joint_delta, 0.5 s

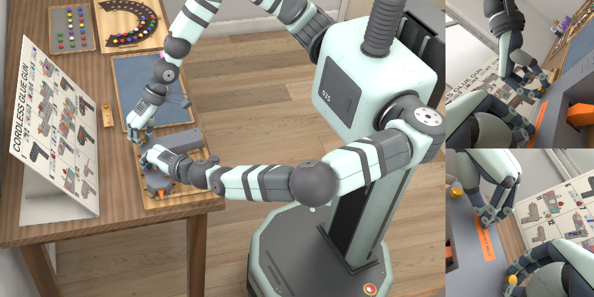R joints 134 17 4 104 -4 3 -30, 559 -221 66, -1 0 -100, 96 30 -1, 8, tips 12 29 104, 20 50 105, 5 49 105, -8 34 56. L joints 96 11 53 82 -11 5 -77, 567 -131 62, 25 -45 -86, -40 76 -51, 0, tips 11 -40 102, 18 -41 105, 3 -42 105, -11 -42 102. Torso joints 666. Base. Camera 834 740 1096, -32 -60 -73, -90 43 4

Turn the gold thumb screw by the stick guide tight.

R487377591506805530996492t503520492i498489495m499489495r500500496 L490494496487504494501501t503499499i500505498m500503499r500500500 B500500500
